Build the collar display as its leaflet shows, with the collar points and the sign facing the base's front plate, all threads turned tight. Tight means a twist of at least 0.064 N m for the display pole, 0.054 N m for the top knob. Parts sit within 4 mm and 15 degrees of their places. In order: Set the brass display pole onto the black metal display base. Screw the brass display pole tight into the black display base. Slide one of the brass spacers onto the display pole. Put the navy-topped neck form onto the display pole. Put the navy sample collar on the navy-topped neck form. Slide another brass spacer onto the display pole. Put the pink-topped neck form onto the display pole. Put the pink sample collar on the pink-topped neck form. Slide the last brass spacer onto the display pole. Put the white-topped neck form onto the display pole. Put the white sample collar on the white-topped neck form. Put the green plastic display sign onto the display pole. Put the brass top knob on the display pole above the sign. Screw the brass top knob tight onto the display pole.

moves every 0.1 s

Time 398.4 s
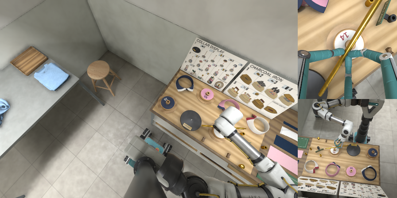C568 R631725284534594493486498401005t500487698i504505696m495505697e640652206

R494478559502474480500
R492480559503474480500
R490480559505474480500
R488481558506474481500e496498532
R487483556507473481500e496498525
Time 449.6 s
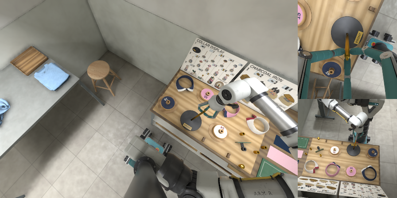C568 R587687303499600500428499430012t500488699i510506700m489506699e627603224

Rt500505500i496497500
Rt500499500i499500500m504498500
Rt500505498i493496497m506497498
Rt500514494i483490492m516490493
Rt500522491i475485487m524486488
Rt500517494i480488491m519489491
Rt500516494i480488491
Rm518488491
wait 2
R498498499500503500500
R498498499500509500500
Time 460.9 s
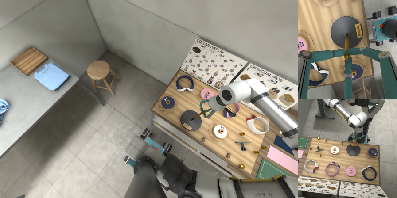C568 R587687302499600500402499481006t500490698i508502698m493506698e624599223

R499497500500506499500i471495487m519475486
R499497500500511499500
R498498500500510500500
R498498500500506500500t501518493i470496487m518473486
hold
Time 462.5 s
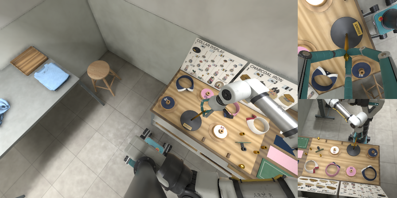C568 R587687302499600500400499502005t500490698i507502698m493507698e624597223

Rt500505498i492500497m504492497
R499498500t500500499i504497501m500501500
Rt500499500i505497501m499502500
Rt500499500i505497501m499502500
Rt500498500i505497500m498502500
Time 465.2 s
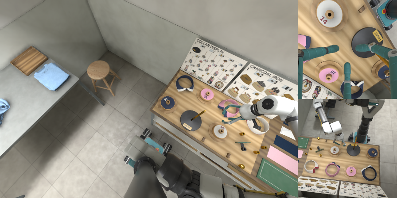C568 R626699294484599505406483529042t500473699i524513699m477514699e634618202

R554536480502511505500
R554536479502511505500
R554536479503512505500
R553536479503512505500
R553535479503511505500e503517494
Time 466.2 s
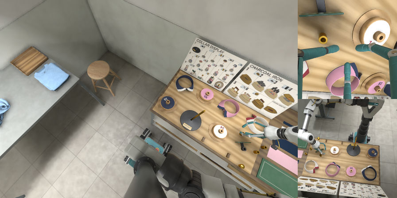C568 R673731277471594520425465555042t500473699i524513699m477514699e637633198

R531519488503507501500e504508517
R517510493502504500500
hold
R500500499
hold
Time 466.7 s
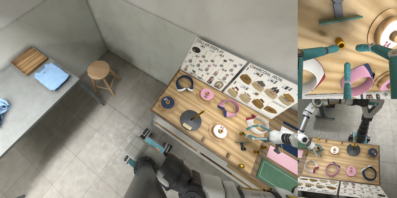C568 R682737275471592525429462559042t500473699i524513699m477514699e638635202

hold
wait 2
R498508500
R498518501e502506514
R498525501e503508518
R499525501e502506519
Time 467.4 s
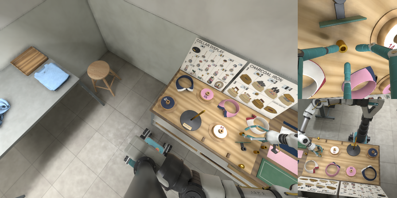C568 R681742275471592524429462559042t500473699i524513699m477514699e638635205

R498522500
R498521499
R498513500
R498506500
hold
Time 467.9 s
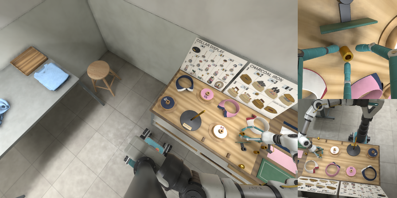C568 R681750275471592524429462559042t500473699i524513699m477514699e639638208

R498498499
hold
Rt500502500i498499500m502499500
Rt500504500i496498500m504498500
Rt500504500
Rt500504500i496498500m504498500
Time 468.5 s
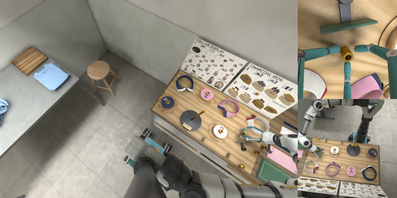C568 R681750275471593525429462559034t500476699i521511699m480512699e639638208

Rt500504500i496498500m504498500
Rt500504500i496498500m504498500
Rt500504500i496498500m504498500
Rt500504500i496498500m504498500
Rt500499500i496498500m500499500
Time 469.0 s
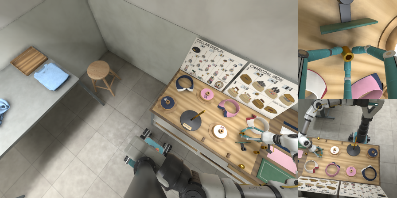C568 R681750275471593525429462559023t500482699i515508699m485510700e639638208

Ri496498500
Rt500504499i497498499m505496498
Rt500510497i491495496m512493496
R498496500t500511497i489494495m514492495
R498486500
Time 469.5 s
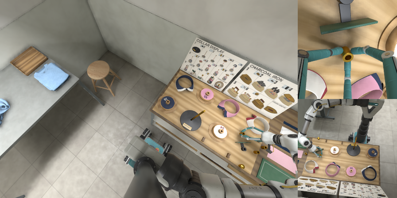C568 R681750275471593525429462559020t500483699i512507699m485509699e639637208

R497474500i489494496
R492461501
R483453503i489495496
R470451507t500510497i487494495m514491494
R458453511499500499500t500512497i486493495m516490494
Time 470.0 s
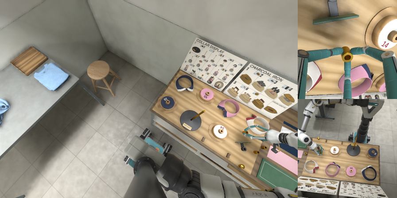C568 R677735276471593525429462559019t500483699i512507698m486509699e636628202

R451456514t500513496i485493494m517489493
R448457514
R448458514499500500500
R448458513i485493494
R448458514499500500500
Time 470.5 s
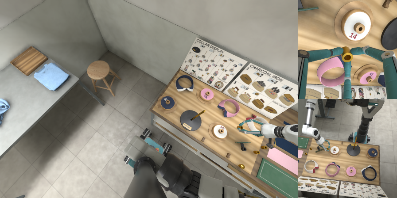C568 R658718282473593524428464560018t500484699i512507698m486509699e630613195

R448458514
R448458514499499500500
R448459513
R448459513499500500500
R448458514
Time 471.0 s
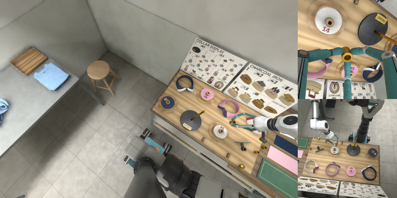C568 R634699289474594523428465560018t500484699i512507698m486509699e622599193

R448458514
R448458514500500500500
R448458514499499499500e485480501
R448459514e489486500
R448461514e496494500
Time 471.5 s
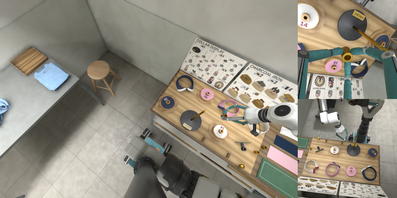C568 R613682295475594521427467560018t500484699i512507698m486509699e614588195

R448466514500500500500e496495502
R451474513i485494495m518489493e499498505
R454484512500500500500e500498508
R460493511e504502510
R467498509500500500500e506505509
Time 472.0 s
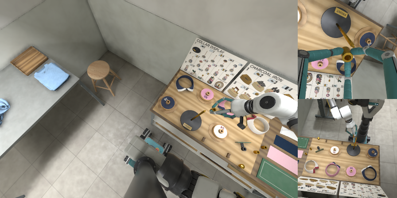C568 R593672301476595521427468561018t500484699i512507698m486509699e612585198

R479499505e507507505
R489499502
hold
hold
hold
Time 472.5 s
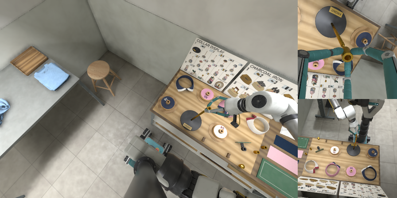C568 R588672302476595521427468561018t500484699i512507698m486509699e614586200

hold
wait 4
R497504500499500499500
R497510500499500498500e505505504
R496514500499500498500e508508504
R497514500e511512503
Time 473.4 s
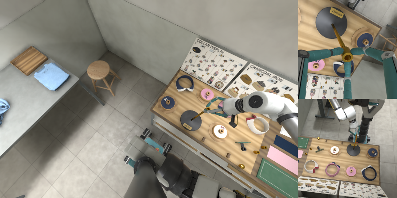C568 R587675302477595520427470561018t500484699i512507698m486509699e615587201

R498514500500500499500e510511502
R498515500
R498517500
R498521499i484495495
R499531499
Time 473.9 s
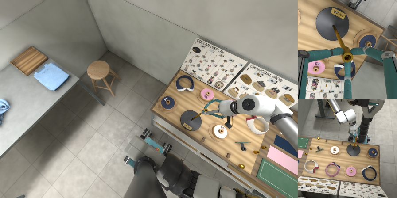C568 R587682302478595520427470561018t500484699i512507698m486509699e617589203

R499542499
R499551500e514516516
R499556500e515518519
R498558500e515519522
R498559499e514521524
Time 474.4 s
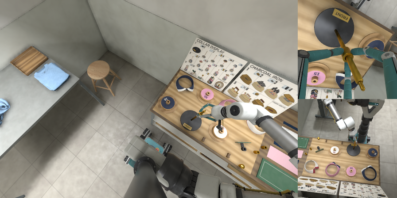C568 R587705302477595520427470561018t500485698i511508699m486509699e622595211

R498559499e518529523
R499558499e519533522
R499558500e517531525
R499557500i485493494e512527528
R498552500e509524528
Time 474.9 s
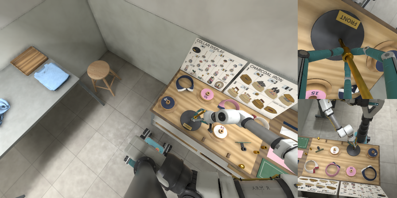C568 R587729302477595520427470561018t500485698i511508699m486509699e629606223

R498544499e507522523
R499532499e505518517
R499521499e504514510
R499511500
hold
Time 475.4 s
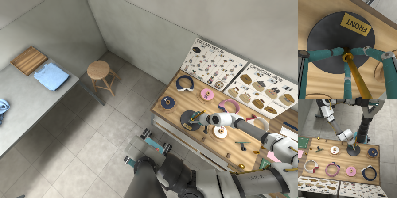C568 R587745302478595520427470561018t500485698i511508699m486509699e630612231

hold
hold
Rt500505499i492496498m510494497
Rt500499500i500500501m500500501
Ri501500500m499500500
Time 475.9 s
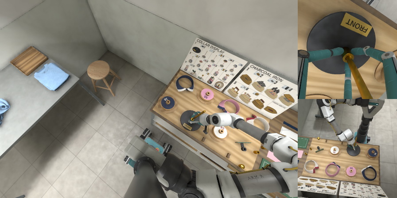C568 R587745302478595520427470561019t500485698i512509699m485510700e630612231

Rt500498500i501501500m499500500
Rt500498500i501501499m499500499
Rt500497500i502501499m498501499
Rt500491501i509504500m492504500
Rt500491501i510504501m492503500
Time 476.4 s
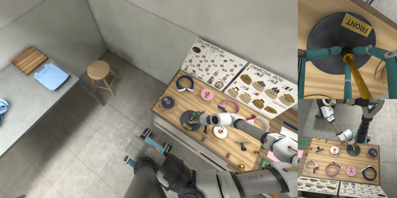C568 R587746302478595520427470561034t500476699i518512699m479514699e630613231

hold
Ri504501500m498500500
Rt500499500
hold
Rt500499500
hold
R498493500
R498482499
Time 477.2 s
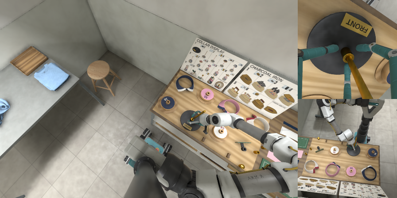C568 R587746302478595520427470561044t500472699i524514699m475514699e630612231

R498466499
R498452499
R499442500e495481465
R498437500e494481463
R499435500e492483464
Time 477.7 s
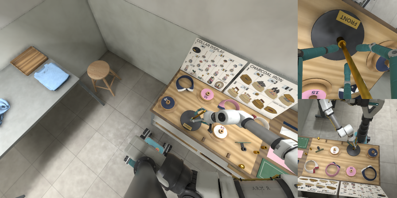C568 R587726302478595520427470561044t500472699i524514699m475514699e628604220

R498435500e491484466
R498435500e490485469
R498435500e490486472
R499435500e490487475
R498435500e490488478
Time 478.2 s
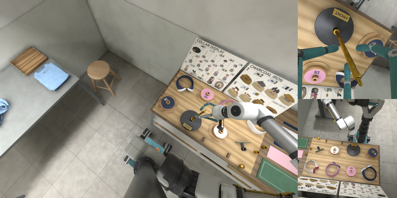C568 R587697302478595520427470561044t500472699i524514699m475514699e623596207

R498435500499499500500e489488482
R498436500499498499500e488487486
R498445501497490496500
R497460503495478492500
R495474505493467487500e495492533
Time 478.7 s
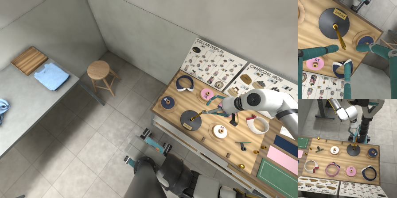C568 R587674302479596517422473556044t500472699i524514699m475514699e616588205

R494485506492461484500e501500539
R495489505494462484500e504505534
R496492502496467486500e505507526
R496494500498476489500e506508516
hold
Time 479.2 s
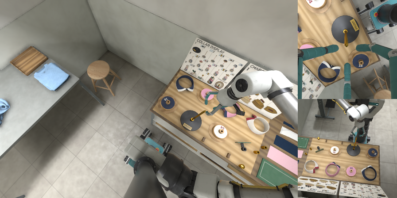C568 R587668303496600501401496510044t500472699i524514699m475514699e617589218

R498498500
R499499500500499500500
hold
hold
hold
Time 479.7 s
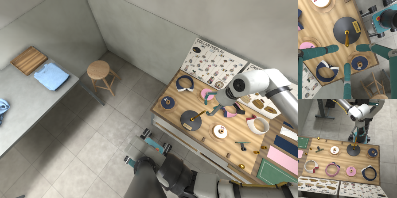C568 R587668303499600500400499502044t500472699i524514699m475514699e618589219

R497499501
R495499502 B500497500
R493499503 B500494500
R493499503 B500493500
B500495500
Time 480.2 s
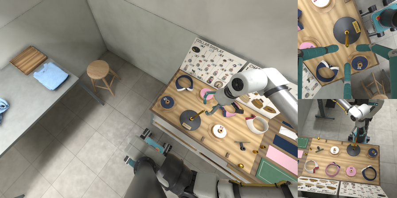C568 R586668303499600500400499502044t500472699i524514699m475514699e617589220

R496499501
hold
hold
R491492505500497500500 B500500500
R486485510500493500500t500504499i494497499m506496499e500502511
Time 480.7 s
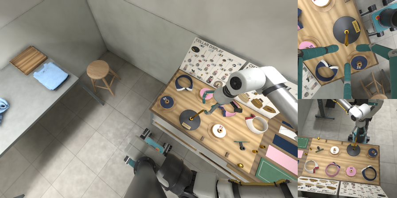C568 R584667304499600500400499501044t500472699i524514699m475514699e616588221

R479477516500488500500t500502500i498499500m502499500e499503520
R475474520500486500500t500502500i497499500m503498500e497502526
R476476519500487500500t500507499i492495498m508495498e501508527
R479480514500490500500t500501500i499499500m502499500e509519528
R487488508500494500500t500505499i493496498m507496498e512521520
